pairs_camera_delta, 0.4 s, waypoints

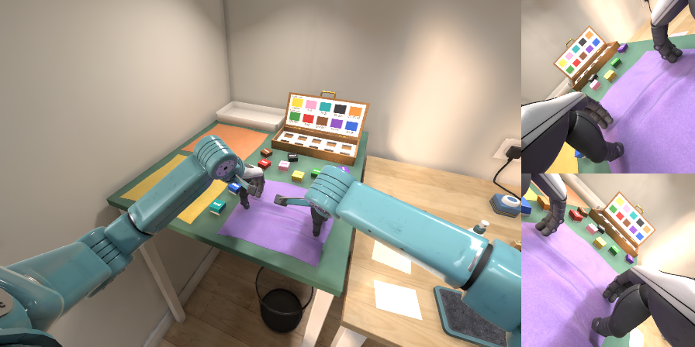R 144 123 583, 0 79 61, 40 -56 72, 39, tips 14 19 124, 21 72 125, 4 74 125. L -25 71 652, 0 79 61, -49 53 -69, 38, tips 15 -22 124, 21 -74 125, 4 -74 125. Base. Head 32 37. Camera 465, 0 -80 -61

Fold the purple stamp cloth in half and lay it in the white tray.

R: position x=+1 y=+2 z=+3 rotation rx=+0.2 ry=+0.1 rz=+0.0 grip=-20 thumb thumb_x=+1 thumb_y=+13 thumb_z=-2 index index_x=+0 index_y=-8 index_z=-1 middle middle_x=+0 middle_y=-5 middle_z=-1 | L: position x=+0 y=+2 z=+2 rotation rx=-0.2 ry=+0.0 rz=+0.1 grip=-1 thumb thumb_x=+0 thumb_y=+2 thumb_z=+0 index index_x=+0 index_y=+0 index_z=+1 middle middle_x=+0 middle_y=-1 middle_z=+1 | base forward=+0 left=+0 turn_left=+0.0
